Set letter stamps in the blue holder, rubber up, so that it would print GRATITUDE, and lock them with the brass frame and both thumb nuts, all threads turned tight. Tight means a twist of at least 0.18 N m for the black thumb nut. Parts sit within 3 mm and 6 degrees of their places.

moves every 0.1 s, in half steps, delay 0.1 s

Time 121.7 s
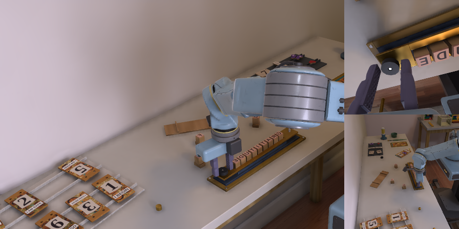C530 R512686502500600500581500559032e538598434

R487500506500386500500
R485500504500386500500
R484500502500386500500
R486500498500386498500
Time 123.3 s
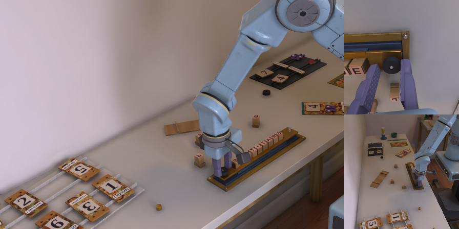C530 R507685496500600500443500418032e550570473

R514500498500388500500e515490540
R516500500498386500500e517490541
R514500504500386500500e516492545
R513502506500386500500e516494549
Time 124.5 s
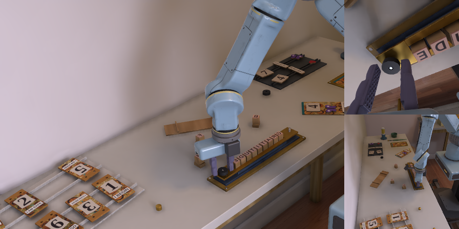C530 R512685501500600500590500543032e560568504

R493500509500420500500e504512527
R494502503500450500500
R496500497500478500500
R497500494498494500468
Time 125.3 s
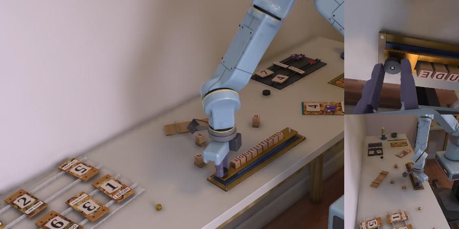C530 R510685502500600500547500588025e562571511

hold
R502502500500518500500
R502504498500540500500
R505504495500570500500
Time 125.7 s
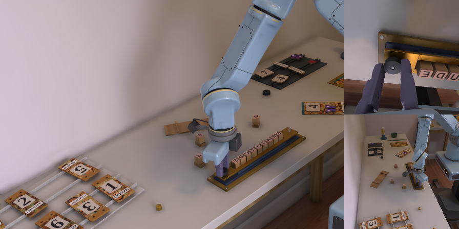C530 R510685502500600500552500586024e562571510

R507506493500600500500
R505506491500612500500
R504506488500616500500
R500506488500614498500
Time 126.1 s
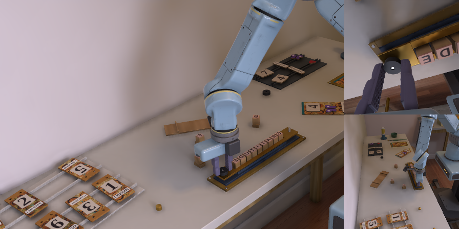C530 R512685501500600500593501536024e560568503

R497506490500614498500
R495506489500616500500e479498445
R493506491500614500500
R491506493500614498500
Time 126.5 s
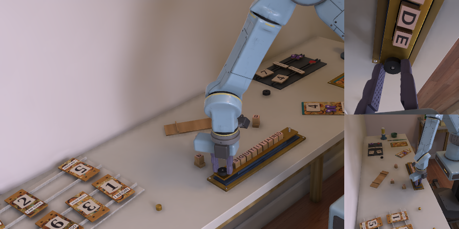C530 R512685498500600500588500452024e557567493

R488506496500612498500
R488506498500606500500
R490506501500596500500
R490504503500588500500
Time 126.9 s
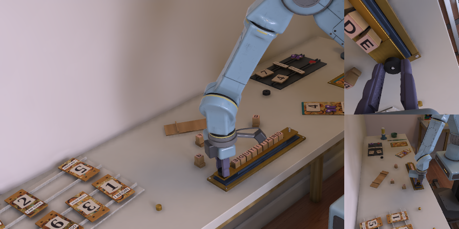C530 R510685496500600500525500403024e554567483

R491504505500582500500
R491504507500582500500
R491504507500582500500
R493504509500582500500
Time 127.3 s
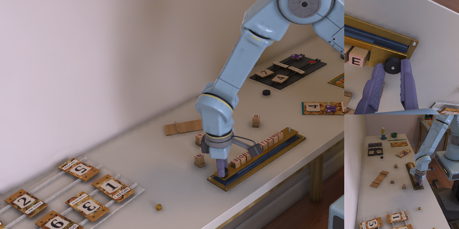C530 R508685496500600500462500407024e551569476

R493504509500582500500e485516464
R495504509500580500500
R495504509500578500500
R497504510500562500500
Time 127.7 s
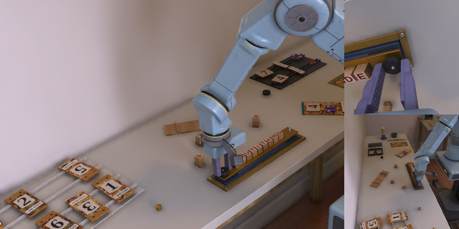C530 R506685498500600500416500446024e549571468

R499504508502540500500
R499504506502518500500
R499504504
hold
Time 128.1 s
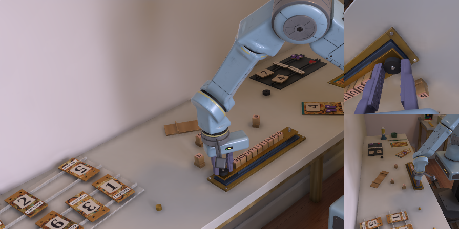C530 R506685498500600500403500476024e547573465

hold
R499504504500508500500
R499504506500520500500
R499504508502538500500
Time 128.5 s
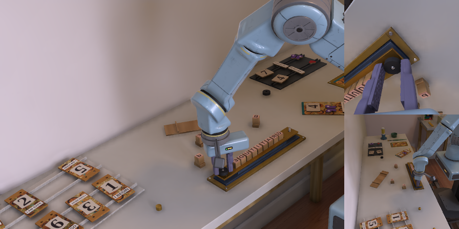C530 R506685499500600499402500481024e547573465

R499504508502550500500
R501504508502544500500
R501504506500526500500
R499504504500512500500
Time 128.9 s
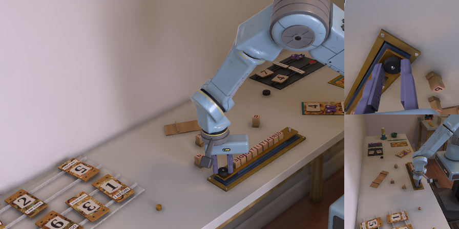C530 R506685500500600500401500511024e546575461

hold
hold
R499504504502512500500
R501504506502526500500
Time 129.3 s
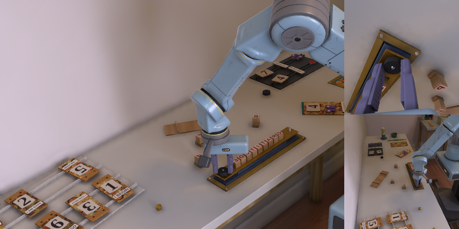C530 R506685500500600500401500515024e546575461

R501504508502546500500
R503504508500564500500
R505504509502576502500
R505504509502578500500
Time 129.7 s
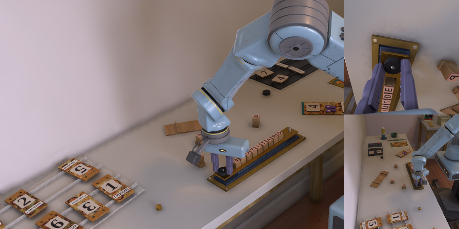C530 R506685501500600499414501551024e544577458

R507504507500578500500e487526464
R505504505500578502500
R505502505502578502500
R505502505502578500500
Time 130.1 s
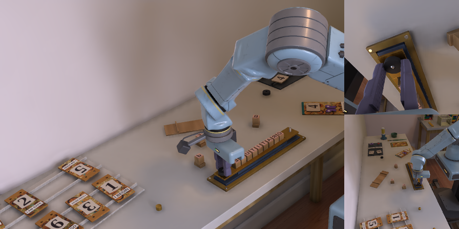C530 R508686502500600499456501590023e542582451

R506502503502578500500
R506502503502580500500
R506502501502580502500
R508502499500578502500
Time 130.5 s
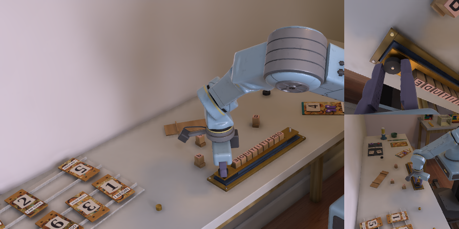C530 R509686502500600500511500599025e540587444

R506502499500558500500
R502502498500536500500
R502502500502518500500
hold
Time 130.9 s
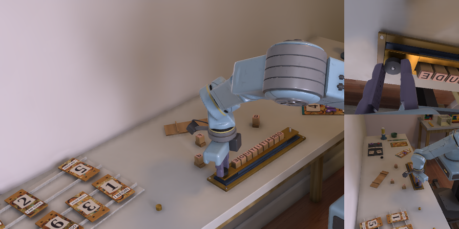C530 R510686502500600500546500589024e539592440

hold
R502502500500508498500
R502502500500520498500
R504502499500538500500
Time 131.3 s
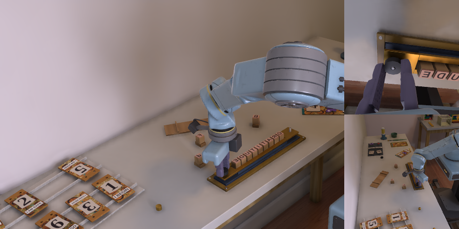C530 R510686502500600500551500586023e539592439

R504502499502550500500
R504502499502544500500
R502502498500530500500
R502502500500516500500
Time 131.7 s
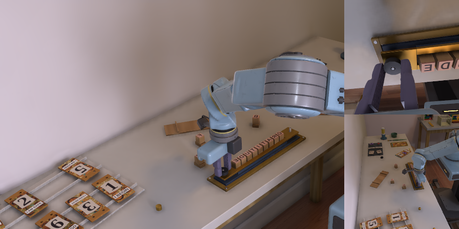C530 R511686501500600500574500568024e538596435

hold
hold
R500502500500502500510
R500502500500502500508
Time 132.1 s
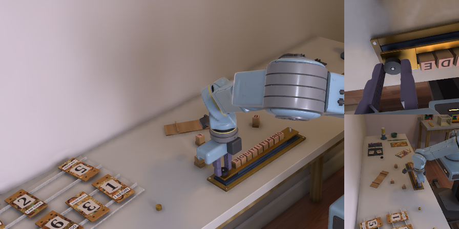C530 R511686501500600500576500565024e538597435

hold
R500500500
R500498500
R502490502
R504478503500500500504
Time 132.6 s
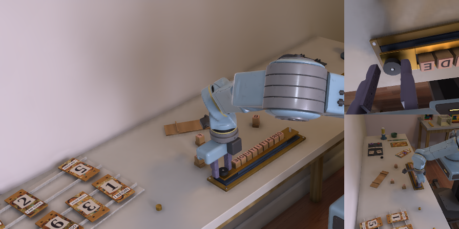C530 R511686501500600500577500564032e538597435

R505470507500496500500
R506468517500486500500
R512480546500460498500
R520494573500436498500e493468578
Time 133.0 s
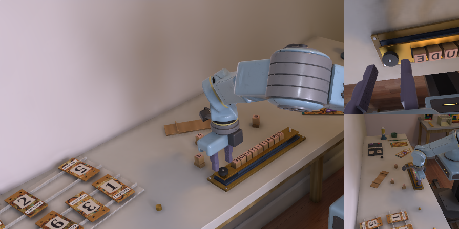C530 R512680503500600500574500568036e540592437

R526502592498418500500e494466602
R529502599498408500500
R528502603500404500500
R529502599500404500500
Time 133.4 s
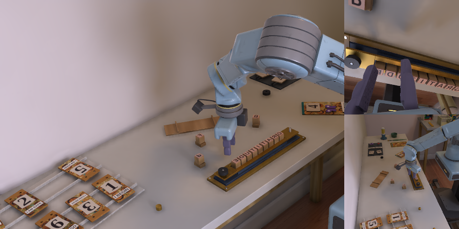C530 R517680522500600500525500597036e539584458

R527500595500404500500
R530500593500404500500
R530502591500404500500
R530502587500404500500
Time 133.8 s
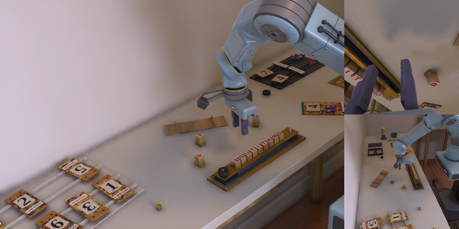C530 R524680544500600500453500588036e544578483

R532502587500404498500
R535502586500406498500
R537502584500404500500e541502586
R541502586500402500500
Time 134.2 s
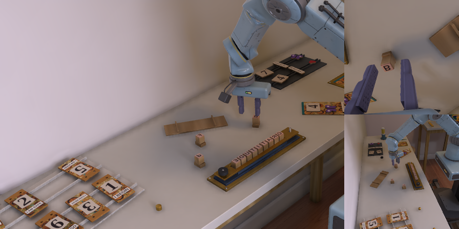C530 R530680563500600500406500535036e552577504

R543502585500402500500
R545502585500404500500
R547502583500406500500
R549504585500406500500
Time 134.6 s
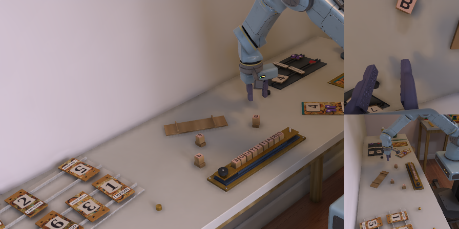C530 R540681582500600500407500463036e563578523

R549504585500408500500
R544502575500418500500
R531500551500444500500
R518500529502470500500
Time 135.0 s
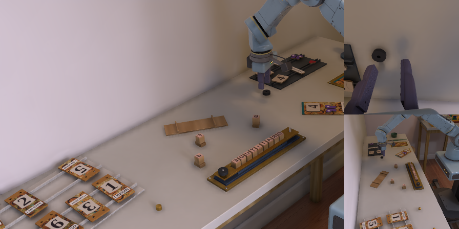C530 R550681600500600499451500413036e576583539

R505500509502488500500
R502500502500496500500
hold
hold
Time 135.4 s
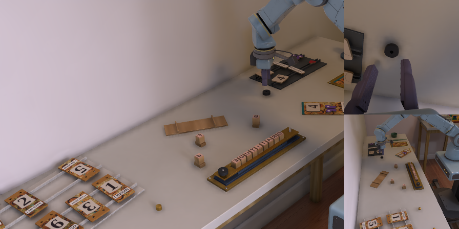C530 R552681604500600500465500406036e579584542

R500506502500496500500
R501512504500490500500
R504524503
R502534500
